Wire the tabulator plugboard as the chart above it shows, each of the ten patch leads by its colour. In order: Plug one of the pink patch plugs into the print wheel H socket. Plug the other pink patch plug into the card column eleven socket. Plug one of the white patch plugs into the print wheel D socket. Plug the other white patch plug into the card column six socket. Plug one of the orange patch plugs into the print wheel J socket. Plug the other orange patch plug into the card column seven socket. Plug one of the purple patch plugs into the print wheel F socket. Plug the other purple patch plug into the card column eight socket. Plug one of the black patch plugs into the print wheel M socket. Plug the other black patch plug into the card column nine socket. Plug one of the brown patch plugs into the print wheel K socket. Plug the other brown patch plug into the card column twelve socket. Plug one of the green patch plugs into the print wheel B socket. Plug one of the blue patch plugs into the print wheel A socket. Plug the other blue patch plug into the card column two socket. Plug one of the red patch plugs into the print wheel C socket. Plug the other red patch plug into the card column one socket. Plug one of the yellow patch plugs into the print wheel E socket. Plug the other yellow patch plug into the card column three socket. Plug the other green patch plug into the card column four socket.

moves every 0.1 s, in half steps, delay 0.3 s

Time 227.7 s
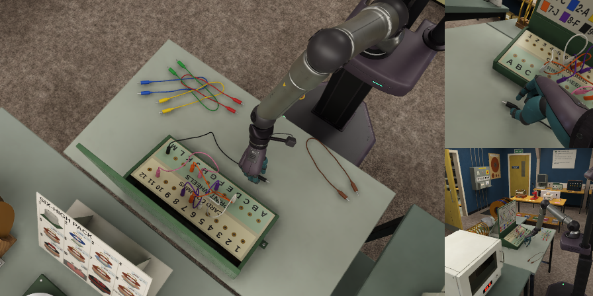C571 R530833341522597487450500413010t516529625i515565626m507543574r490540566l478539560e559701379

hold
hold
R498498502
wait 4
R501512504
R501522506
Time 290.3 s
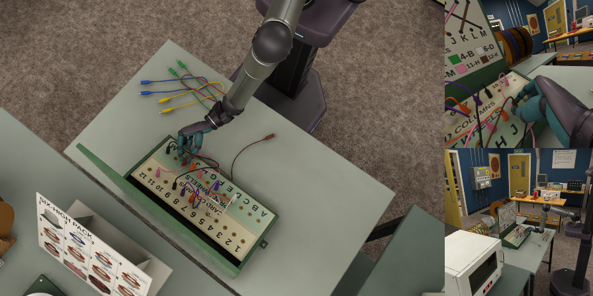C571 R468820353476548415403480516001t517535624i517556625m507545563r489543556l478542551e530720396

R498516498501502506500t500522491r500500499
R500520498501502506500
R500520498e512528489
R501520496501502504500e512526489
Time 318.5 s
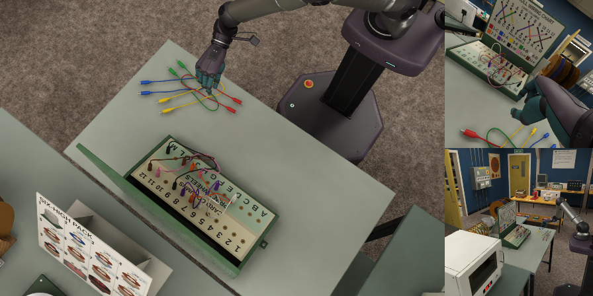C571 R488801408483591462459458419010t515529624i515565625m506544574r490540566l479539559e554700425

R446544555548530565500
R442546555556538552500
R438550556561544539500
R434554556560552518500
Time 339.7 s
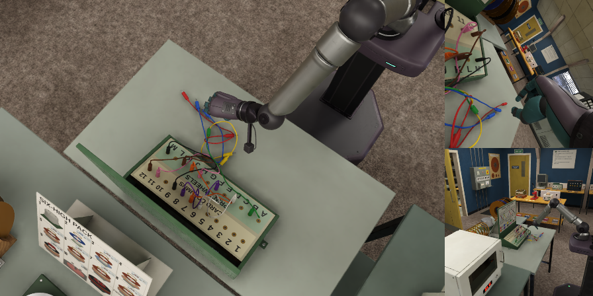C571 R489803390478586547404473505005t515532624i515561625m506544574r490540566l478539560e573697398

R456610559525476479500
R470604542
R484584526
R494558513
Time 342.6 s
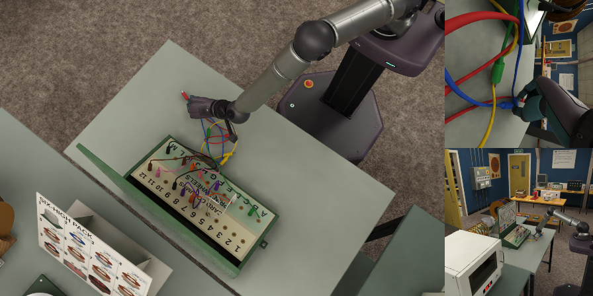C571 R476837408485574565403500477002t515535625i515560626m506544574r490540566l478539560e557723400

Rm500500497r500500497l501500497
Rm500500497r500500497l501501498
Rt502516494m500500497r500500497l501501498
Ri503482493m500500497r500500497l500500498
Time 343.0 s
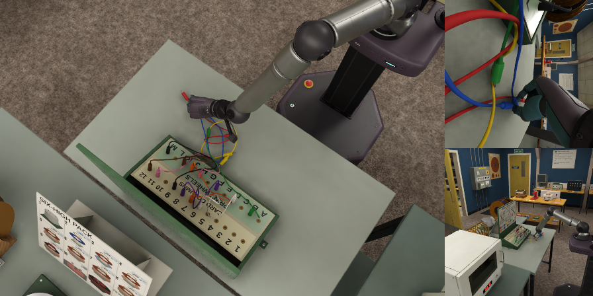C571 R476837408485574565403500477000t515537624i516559626m507544571r490540563l479539557e557723400

hold
Rm500500497r500501497l500500498
R504494503
R504482503
R502464502m500500497r499501498l500501499
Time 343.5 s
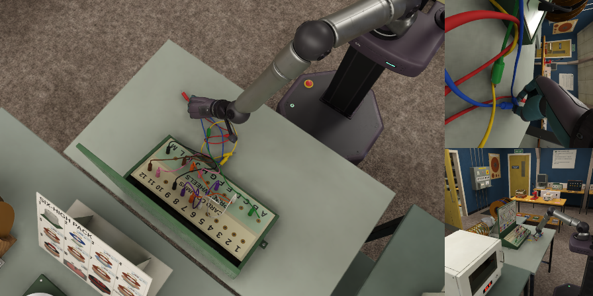C571 R476837408485574565403500477000t515537624i516559626m507544568r490540559l479539554e557723400

R502446502
R502440500t501511496i502487496l500501499
R502442500t501507498i502491498m500501499r500502499l500501499
R502458500r500501500l500501500
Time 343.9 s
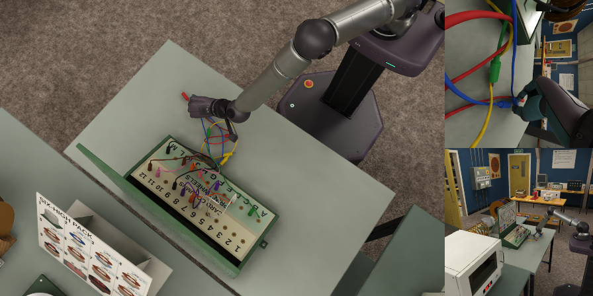C571 R476834408485574565403500477000t515537624i516559626m507544565r490541557l479540552e558719401

R500476502
Ri501491497m500500501r500500501
hold
R502496502
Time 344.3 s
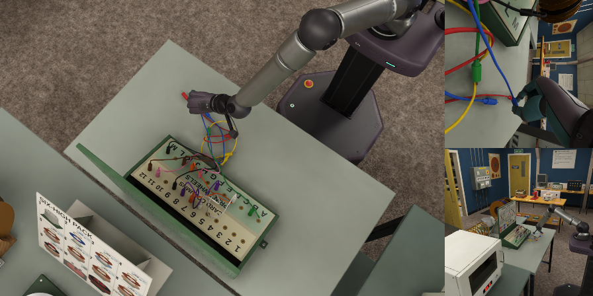C571 R477826408485574565403500477001t515536625i516559626m507545563r490543556l478542551e559713403

hold
R502496502
R502486500502500500500
R504470497
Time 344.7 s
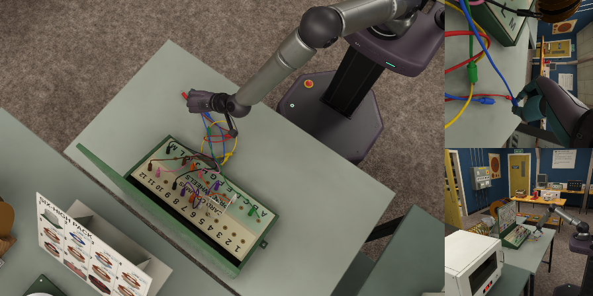C571 R476825408485574565403500477001t515536625i516558626m507545564r490543557l478542552e559713403

R507442491
R514414484
R529388468
R543374447496502499500e553410513
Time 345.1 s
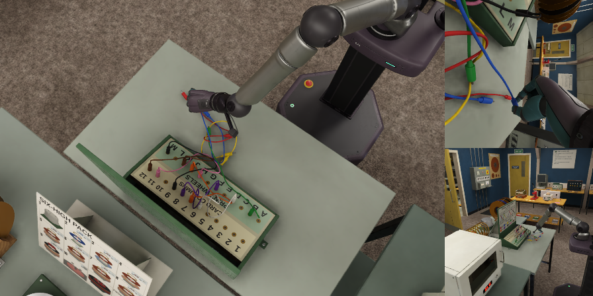C571 R477822407485574566403500477001t515536625i516558626m507545564r490543557l478542552e560710404

R556370429488506498500e558410516
R566372418480512495500t501510497e557414524
R568374418471518492500t501512496i501490496e552420535
R565372420463524489500t502513496i502488496m500500499r500500499e548426545
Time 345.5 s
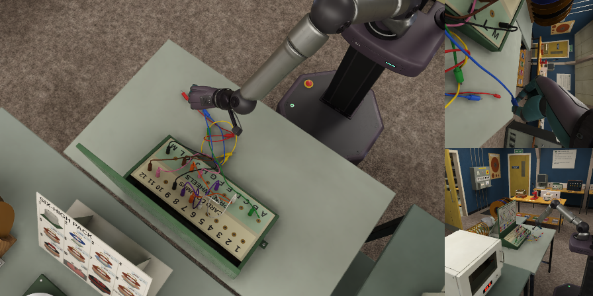C571 R481805401485575565403500478001t515536625i516558626m507545564r490543557l478542552e568695406

R558368431457530486500t502514495i502486495e543432552
R548362444453534486500t502516495i502485495l500500499
R536354460452540485500t502517494i502484494r500501499
R526350473451544487500i503484494
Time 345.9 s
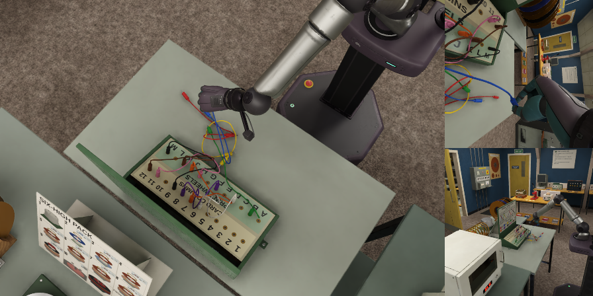C571 R492784387494585553401501488000t515537624i516558626m507545563r490543557l478542552e576682413

R521348483451550489500
R518348488453552490500
R515348494454556494500
R512348498458558496500
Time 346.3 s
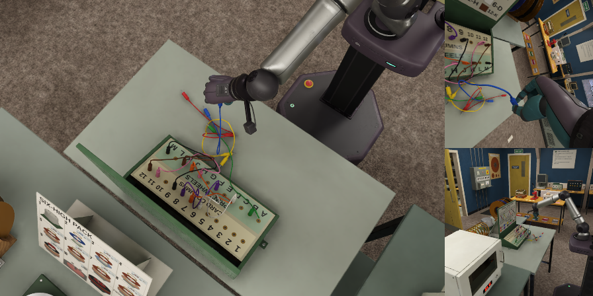C571 R498761379509596527401507509000t515537624i516558626m507545563r490543556l478542551e582674423

R510346501460562501500e528480516
R509346505463564505500
R509346507466564512500
R511346508470564516500
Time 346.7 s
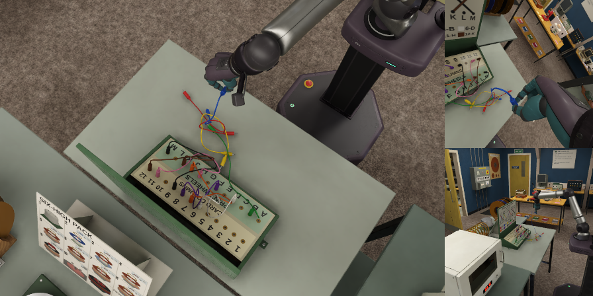C571 R501737377516599498409516537000t515537624i516558626m507545563r490543556l478542551e586669428

R511348508473564523500
R513350506474562529500
R515356506475560535500
R520364505477554537500
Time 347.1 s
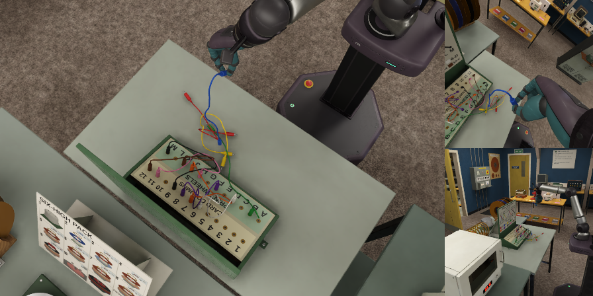C571 R502711376504597475426520564000t515537624i516558626m507545563r490543556l478542551e591667429

R526388501479546536500
R530414500482538532500
R530444500487528524500
R524466501492518517500
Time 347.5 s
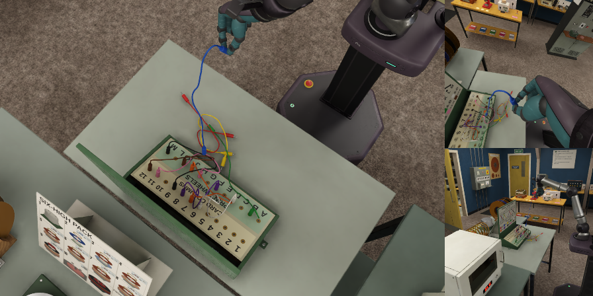C571 R503688376476590465447518583000t515537624i516558626m507545563r490543556l478542551e597665428

R516482502
R508494501497504506500
hold
R502498502
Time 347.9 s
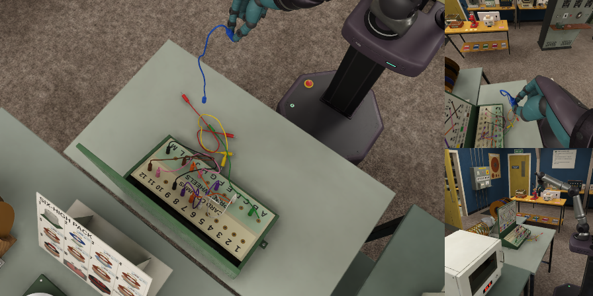C571 R507678376458583464458518589000t515537624i516558626m507545563r490543556l478542551e601663428

hold
hold
hold
hold
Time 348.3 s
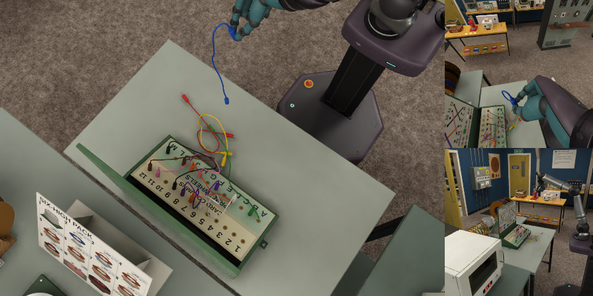C571 R507678376456582464459518590000t515537624i516558626m507545563r490543556l478542551e602663429

hold
hold
hold
hold
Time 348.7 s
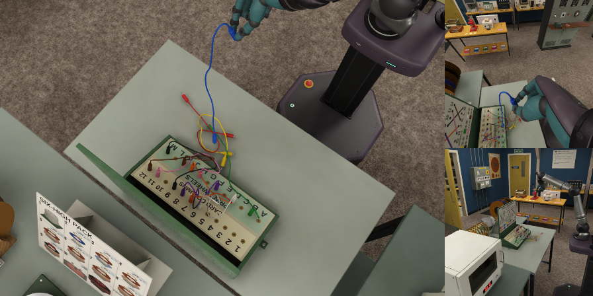C571 R507678376457582464459518589000t515537624i516558626m507545563r490543556l478542551e602663429

hold
hold
hold
hold
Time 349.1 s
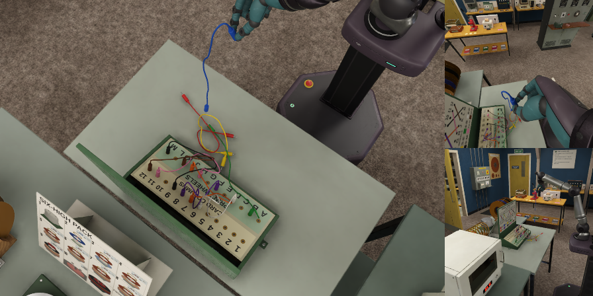C571 R507678376457582464459518589000t515537624i516558626m507545563r490543556l478542551e602663429

hold
hold
Rt503516494
hold
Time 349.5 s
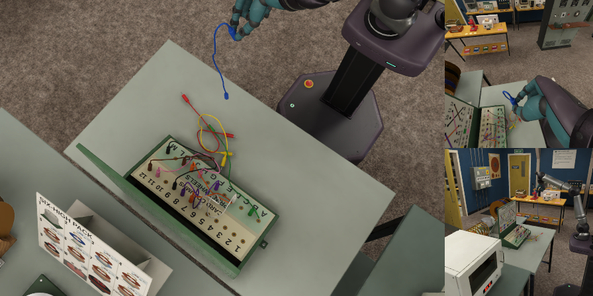C571 R507678376457582464459518589000t515537624i516558626m507545563r490543556l478542551e602663429

hold
hold
hold
hold
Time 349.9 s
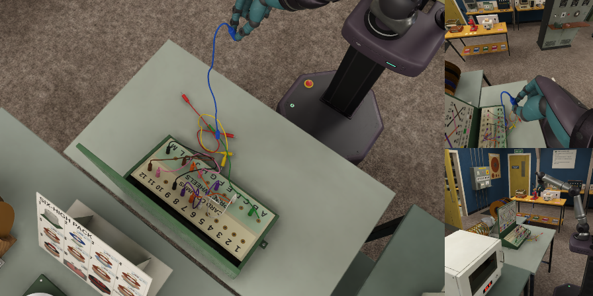C571 R507678376457582464459518589000t516537624i516558626m507545563r490543556l478542551e602663429

hold
hold
hold
hold
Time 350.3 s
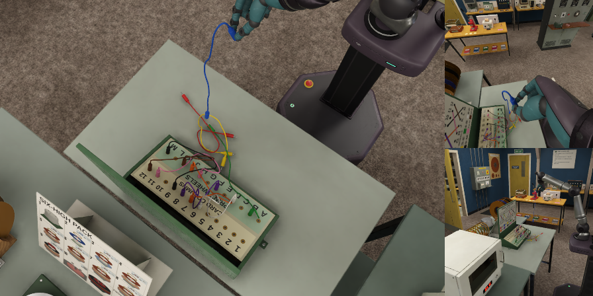C571 R507678376457582464459518589000t516537624i516558626m507545563r490543556l478542551e602663429

R510496501499504504500
R522494501497508510500
R549496496491516519500
R573506494486522528500
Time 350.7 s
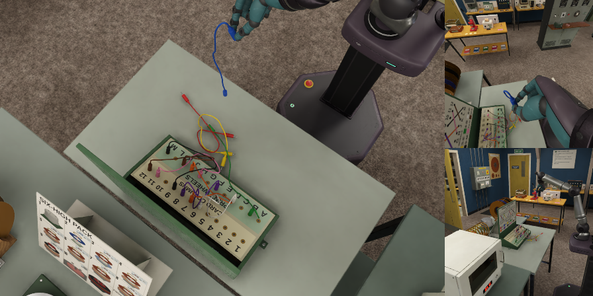C571 R507678376456582464459518589000t516537624i516558626m507545563r490543556l478542551e602663429

R598528489483526536500
R615554485483526540500
R621580484483524538500
R621598484483520534500
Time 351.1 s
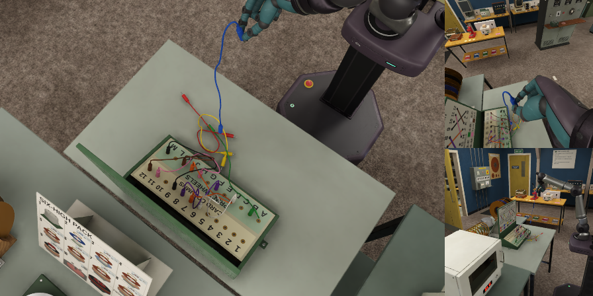C571 R514678375444575464465518592000t516537624i516558626m507545563r490543556l478542551e612660434

R613614485486516526500
R605626486489510521500
R581642485
R557652483
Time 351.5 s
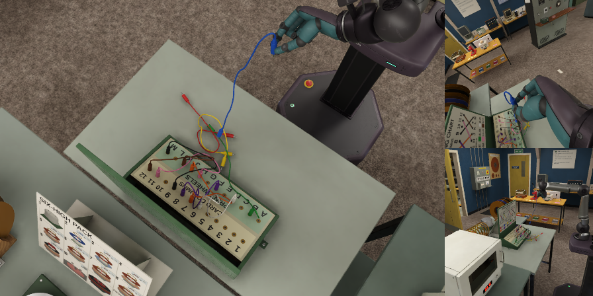C571 R533690371425558467474520594000t516537624i516558626m507545563r490543556l478542551e621658441

R529660480
R512664471
R496660455e459528398
R488654438
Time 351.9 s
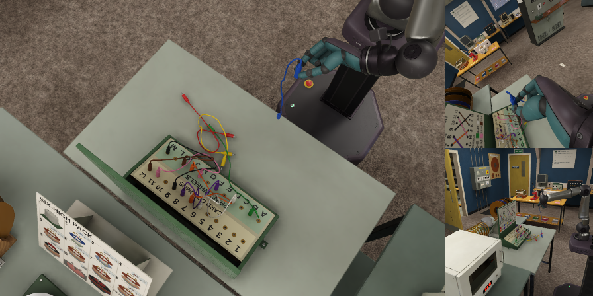C571 R546713368420551467475521594000t516537624i516558626m507545563r490543556l478542551e619658437

R482646421
R480638409
R479632402
R478628396498500500500
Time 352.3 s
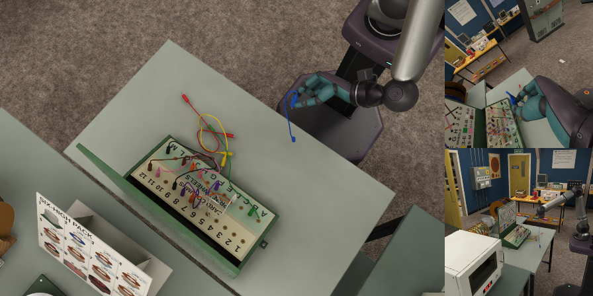C571 R546739360420551468475521594000t516537624i516558626m507545563r490543556l478542551e612664419

R478628396
R476628396
R476628396
R476628396
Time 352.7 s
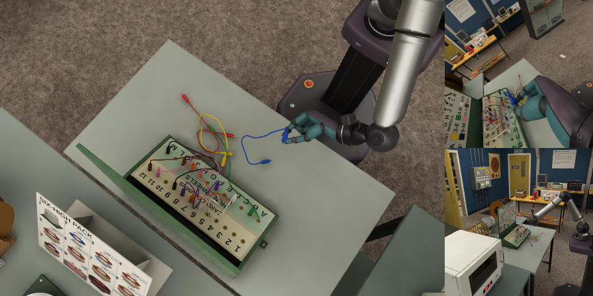C571 R542761343420551468476522595000t516537624i516558626m507545563r490543556l478542551e604678397

R475628398
R475630402
R473632414
R471630428
